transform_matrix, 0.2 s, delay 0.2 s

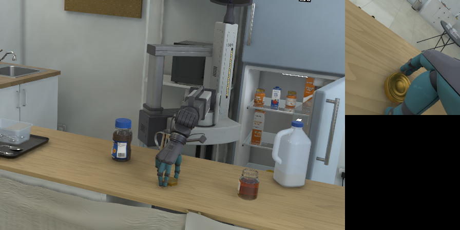R 668 -462 14, -1 0 -100, 55 -83 -1, 77, tips 15 2 122, 24 93 122, 6 93 123, -9 31 78, -18 32 70. Camera 2077 -1174 670, -87 43 -25, 43 90 8
matrix: 0.834 0.552 -0.005 0.668 0.552 -0.834 0.005 -0.462 -0.002 -0.007 -1.000 0.014; gripper: 0.077; thumb: 0.015 0.002 0.122; index: 0.024 0.093 0.122; middle: 0.006 0.093 0.123; ring: -0.009 0.031 0.078; little: -0.018 0.032 0.070

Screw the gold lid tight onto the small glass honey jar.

matrix: 0.834 0.552 -0.005 0.669 0.552 -0.834 0.004 -0.461 -0.002 -0.006 -1.000 0.015; gripper: 0.066; thumb: 0.015 0.008 0.122; index: 0.024 0.088 0.123; middle: 0.006 0.088 0.123; little: -0.018 0.033 0.071
